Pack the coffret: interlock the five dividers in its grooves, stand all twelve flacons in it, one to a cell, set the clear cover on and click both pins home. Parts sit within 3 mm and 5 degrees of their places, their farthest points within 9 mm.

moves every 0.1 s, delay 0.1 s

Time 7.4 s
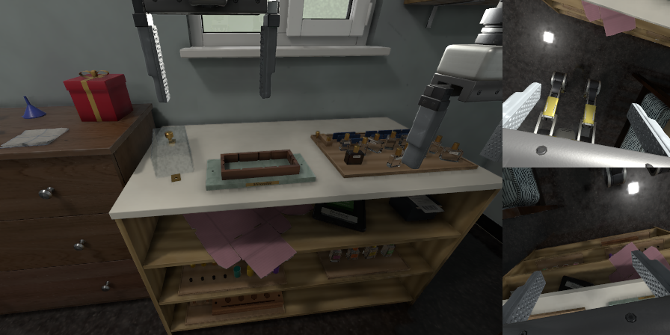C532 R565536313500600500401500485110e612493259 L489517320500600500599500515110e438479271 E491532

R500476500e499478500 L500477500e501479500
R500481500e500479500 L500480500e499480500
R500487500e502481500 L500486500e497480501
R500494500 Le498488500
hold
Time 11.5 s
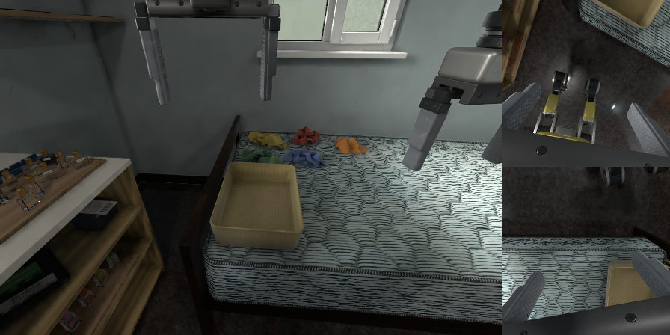C532 R565537312500600500401500485110e612492257 L489518320500600500599500515110e438478272 E491532

B500500473
B500500480
B500500488
R499500501 L499500500
hold
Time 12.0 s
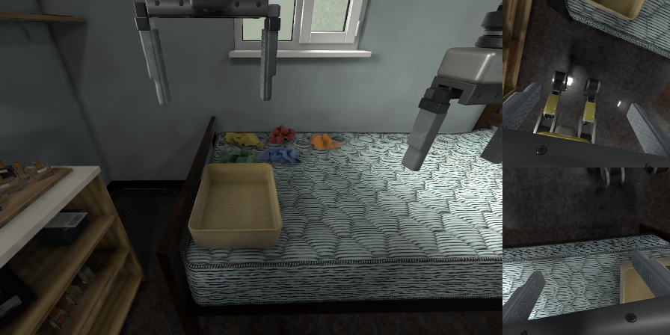C532 R565537312500600500401500485110e612492259 L489518320500600500599500515110e438478271 E491532

hold
hold
hold
B501500502
B503500506
B506500514
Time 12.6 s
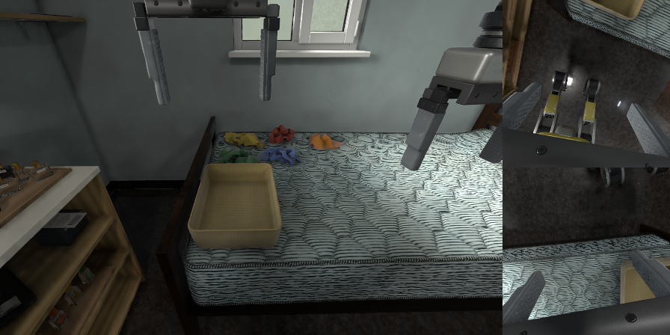C532 R565537313500600500401500485110e612492259 L489518320500600500599500515110e437478272 E491532

B509500521
R499500501 B513500529
L499500500 B516501536
B519501543
B521501549
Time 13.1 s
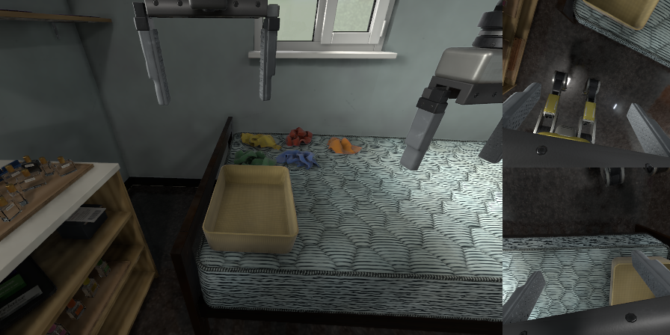C532 R565537313500600500401500485110e611491259 L489518319500600500599500515110e437478271 E491532

B524501555
B526501560
R499500501 B528502565
B530502570
R499500500 L499500500 B532502575
